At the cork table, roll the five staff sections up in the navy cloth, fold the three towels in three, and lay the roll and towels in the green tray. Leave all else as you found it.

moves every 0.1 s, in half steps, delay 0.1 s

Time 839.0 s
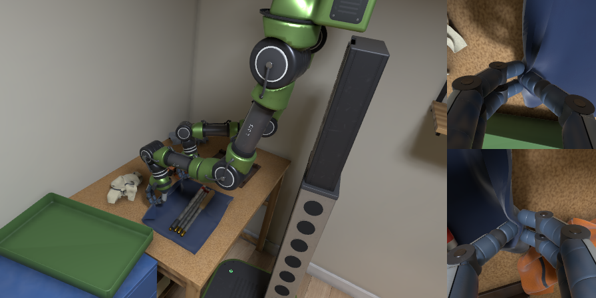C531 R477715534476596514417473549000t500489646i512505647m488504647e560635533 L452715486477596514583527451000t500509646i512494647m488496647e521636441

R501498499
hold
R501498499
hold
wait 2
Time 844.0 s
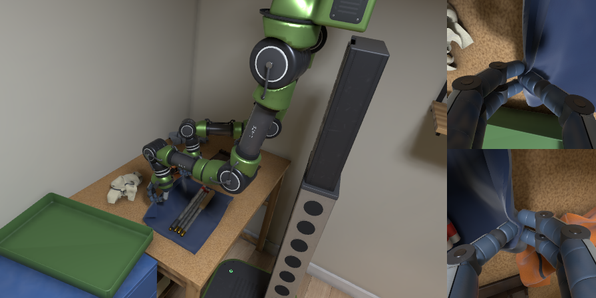C531 R479709533472595517418468548000t500489646i512505647m488504647e565636533 L453710485473595517582532452000t500509646i512494647m488496648e526637438

R528454489506500511500 L528454483506500511500
R531458486507500510500 L531456480506500511500
R532460481506500508500 L535458479504500510500
R535466479506500508500 L539464477506500508500
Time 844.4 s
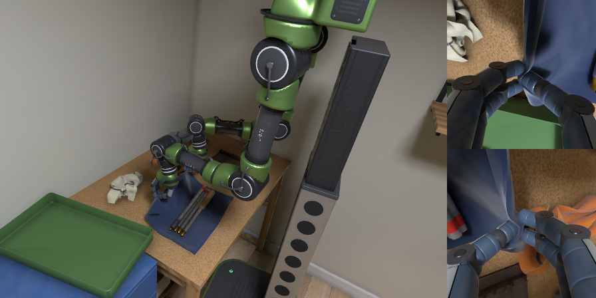C531 R483702531466592520421460547000t500489646i512505647m488504647e574637532 L458702482466592520579540453000t500509646i512494647m488496648e535638432

R539472477506500508500m500480489 L541470476506500508500
R542480477504500507500 L542478474
R544486476 L544484473503500506500
R544492476 L547490473
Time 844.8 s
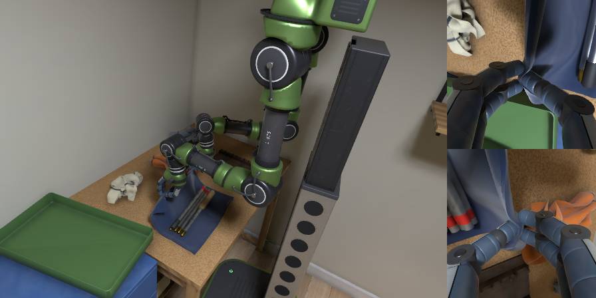C531 R489697527462589523423455545000t500489646i512505647m488504647e583638533 L464696478462589523577545455000t500508646i512494647m488495648e545637426

R545494474500500503500 L547494473
R545496474 L545496474
R542496477 L541496476
R535498481501500501500 L532498481500500503500
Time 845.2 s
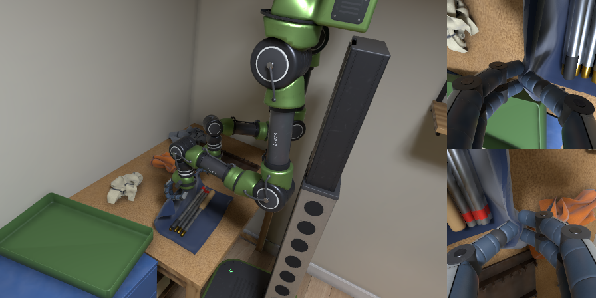C531 R496695523460589524424454545000t500489646i512505647m488504647e590637535 L472695473460589524576546455000t500508646i512494647m488495648e553636421

R524500487 L524498487
R513500493
hold
L501500499
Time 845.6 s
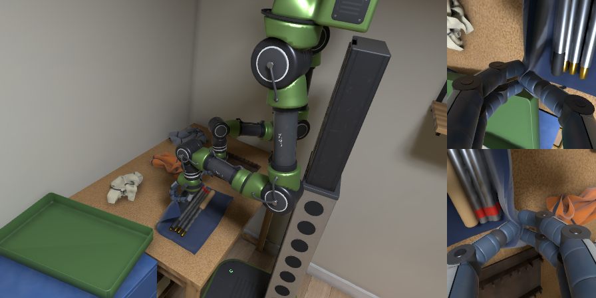C531 R501695520459588524424453545000t500489646i512505647m488504647e594637536 L476695471459588524576547455000t500508646i512494647m488495648e557635418

hold
hold
hold
hold
hold
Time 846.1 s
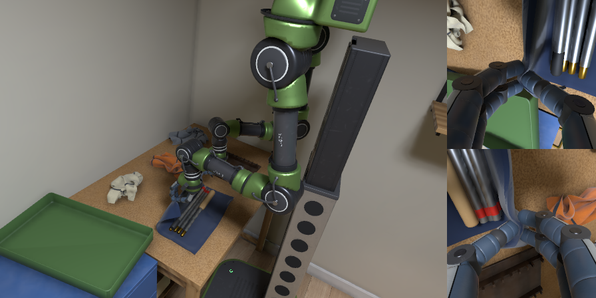C531 R501695520460588524424453545000t500489646i512505647m488504647e594637536 L476695471459588524576547455000t500508646i512494647m488495648e557635418

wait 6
R506500497 L506500497
R510502496 L510502493
R517504491 L520506489
R523506489499500499500 L527510484500500497500
R528512486 L532514481
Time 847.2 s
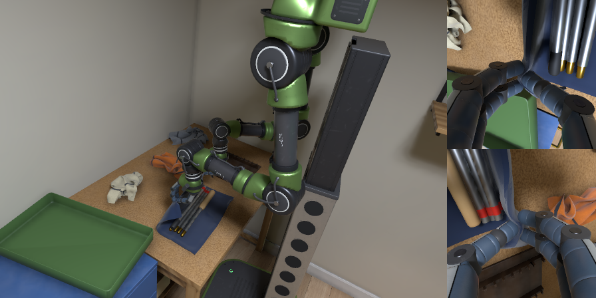C531 R502696519460588524424453545000t500489646i512505647m488504647e595636537 L478696470459588524576547455000t500508646i512494647m488495648e559634416

R530516484499500499500 L535518479
R531520483499500499500 L535522479499502499500
R530522484 L534526480
R528528486497500497500 L530530481497500497500
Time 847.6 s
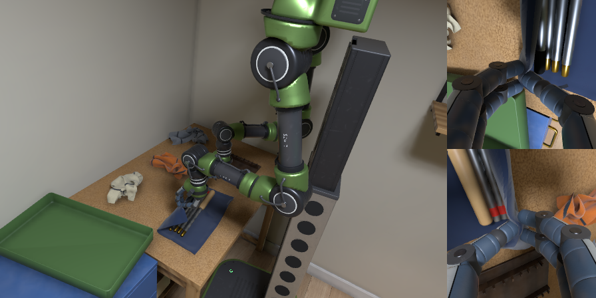C531 R507698517460589524424454545000t500489646i512505647m488504647e597636538 L483698467461589524577546455000t500508646i512494647m488495648e563633414

R524532487 L527536484
R523538489499500496500 L525540486497500497500
R520540489499500496500 L521542487
R518544490499500496500 L520544489499500496500
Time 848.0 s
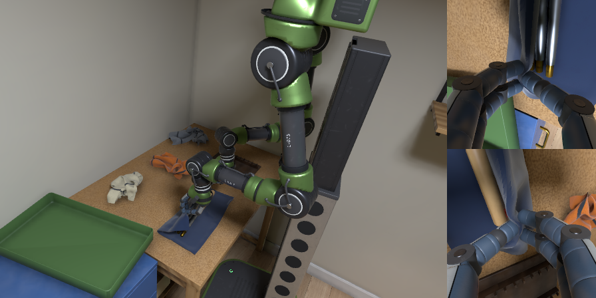C531 R511704514462590523423455546000t500489646i512505647m488504647e599636539 L488704464462590522577544454000t500508646i512494647m488495648e565631412

R514544491497500497500 L514544491499500496500
R511544494496500496500 L511546494497500494500
R508542497496500493500 L507544496497500494500
R504540499496500493500 L506542497496500493500
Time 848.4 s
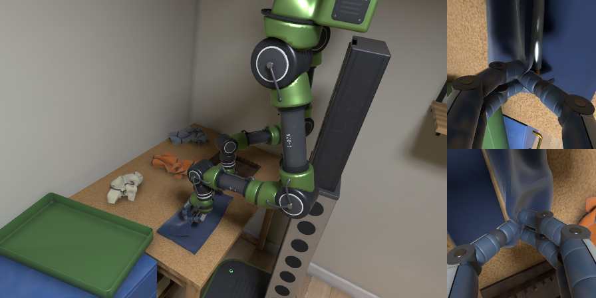C531 R514711513464591522422458546000t500489646i512505647m488504647e598636540 L490712462464591522578542454000t500508646i512494647m488495648e565631412

R503536500 L503538497
R503528500497500497500 L501528499497500497500
R503518500 L501520499497500497500
R503508500499500499500
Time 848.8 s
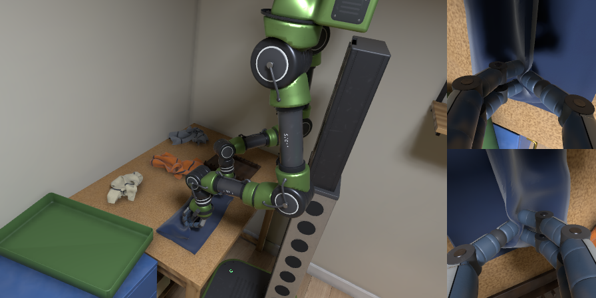C531 R514718512467592520421461547000t500489646i512505647m488504647e596636539 L491719462467592520579539453000t500508646i512494647m488496648e563632414

hold
R501500501
hold
R500500500
hold
Rt500524487i500483491m500481490 L501500499t500475486i500519490m500520489
R504502499499500499500t500506498i500501500m500500499 L503504497499500499500t500493497i500501499m500501499
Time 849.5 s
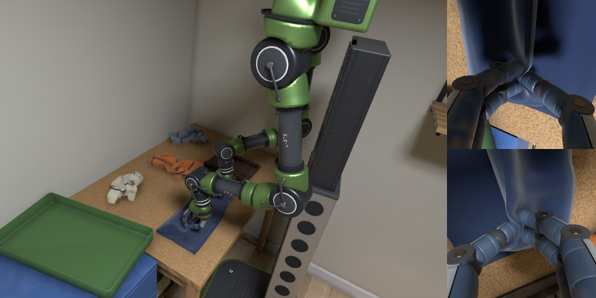C531 R514719512468593519420462547000t500489646i512505647m488504647e596636538 L491720462468593519580537453000t500508646i512494647m488496648e562633414

R508502497499500496500t500468506i500537506m500535506 L507506496499500496500t500534506i500464506m500465506
R510504496497500494500t500443502i500559503m500556503 L508506494497500494500t500562501i500442502m500444503
R508502494496500493500t500446499i500552500m500558498 L508504497497500494500t500559498i500447499m500441497
R507502496496500493500t500464493i500537493m500540493 L507502496497500494500t500536493i500463493m500461493
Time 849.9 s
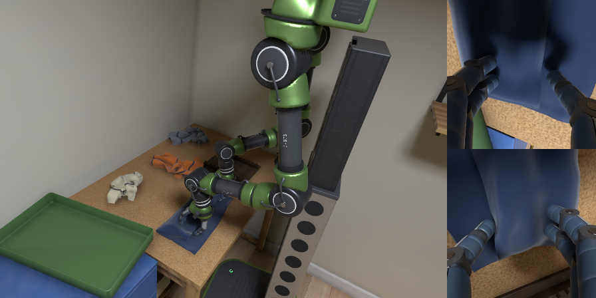C531 R515720512470594518420465548077t500450652i512546653m488543653e596636538 L492721461470594518581535452078t500550652i512454653m488456654e562633415

R507500496496500493500 L506500497497500494500m500480494
R507500496497500494500t500493498 L507500496496500493500
R507500496497500494500 L508500497i500496499
R507502496497500494500 L508500497497500494500
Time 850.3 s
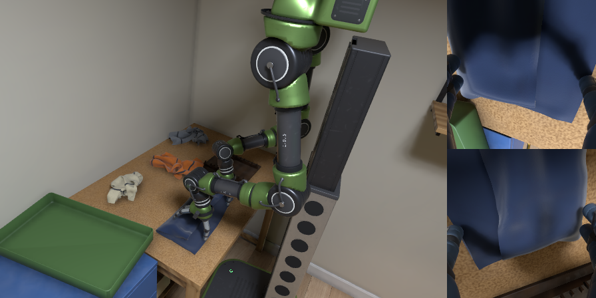C531 R516720511474595516418469549126t500426645i512571647m488571647e595636538 L493722461473595516582531452126t500573646i512429647m488429647e561633415

R507502496497500494500i500501500m500501500 L508500497497500494500
R508500497494500494500 L507500496496500493500
R507500499496500496500 L506500497
R503498500496500496500 L501498499496500496500
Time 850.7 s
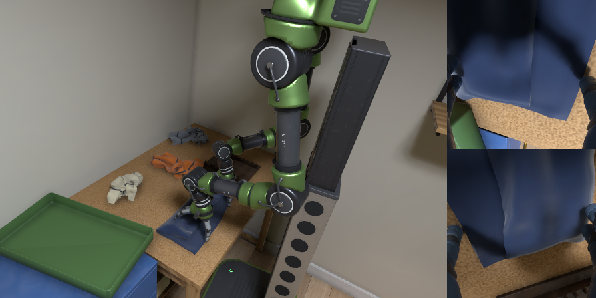C531 R518720510477596514417473549126t500426646i512573646m488573646e594636537 L494722460477596514583527451126t500573646i512427647m488428647e560634416

R499496501 L499496501
R494492503 L494492503
R493490504 L493488504
R492490506 L492486506500500497500
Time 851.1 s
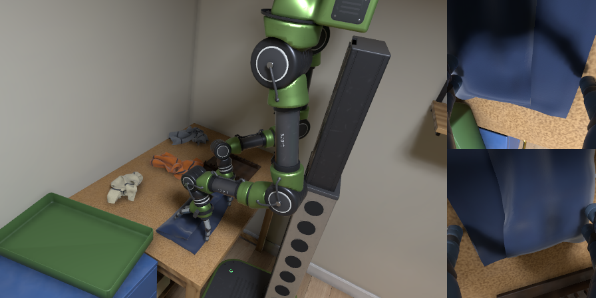C531 R517719511478597513417475550126t500426646i512573646m488573646e594637537 L494721460478597513583525451126t500573646i512427647m488428647e559634416

R490488507500500497500 L492484506
R490488507 L492484506
R489486506 L490484507499500499500
R489488506499500499500 L490484507497500497500
